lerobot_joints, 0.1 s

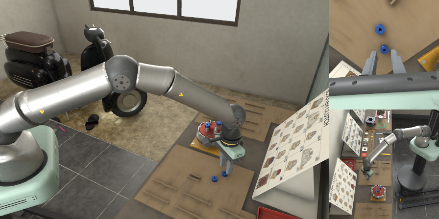R joints 15 64 1 60 -1 56 -16, 697 -173 830, 1 0 -100, -3 100 0, 28. Torso joints 542. Base. Camera 289 -691 1506, 28 78 -56, 94 -35 -3
{"j1.pos": 15.3, "j2.pos": 64.3, "j3.pos": 1.1, "j4.pos": 59.7, "j5.pos": -1.2, "j6.pos": 55.7, "j7.pos": -16.0, "grip.pos": 26, "t1.pos": 542.0, "forward.pos": 0.0, "left.pos": 0.0, "turn_left.pos": 0.0}

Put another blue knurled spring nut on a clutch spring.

{"j1.pos": 15.3, "j2.pos": 66.3, "j3.pos": 1.1, "j4.pos": 59.2, "j5.pos": -1.2, "j6.pos": 54.3, "j7.pos": -15.9, "grip.pos": 26, "t1.pos": 542.0, "forward.pos": 0.0, "left.pos": 0.0, "turn_left.pos": 0.0}
